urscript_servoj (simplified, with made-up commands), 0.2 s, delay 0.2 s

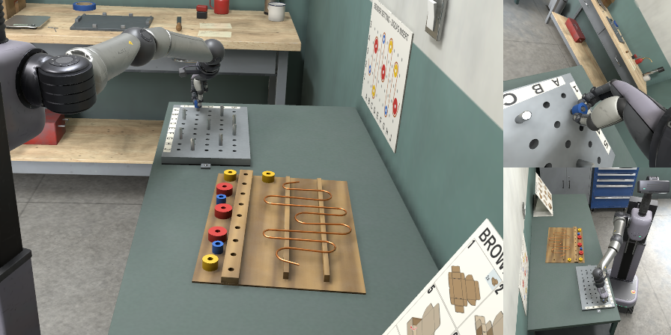R joints 96 -5 -47 34 -93 58 105, 695 -162 50, 0 0 -100, 78 63 0, 14, tips 13 23 104, 20 51 106, 5 50 105, -9 36 47. Torso joints 774. Base. Camera -938 -889 689, 86 29 -43, 34 -94 4
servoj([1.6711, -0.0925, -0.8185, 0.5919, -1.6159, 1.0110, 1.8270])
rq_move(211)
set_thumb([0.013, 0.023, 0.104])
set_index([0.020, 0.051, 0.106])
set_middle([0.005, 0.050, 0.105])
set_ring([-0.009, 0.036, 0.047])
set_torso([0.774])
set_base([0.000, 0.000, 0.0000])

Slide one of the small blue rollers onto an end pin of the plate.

servoj([1.6430, -0.0830, -0.8155, 0.5697, -1.6110, 0.9959, 1.8229])
rq_move(254)
set_thumb([0.014, 0.035, 0.101])
set_index([0.019, 0.043, 0.103])
set_middle([0.005, 0.045, 0.103])
set_base([0.000, 0.000, 0.0002])
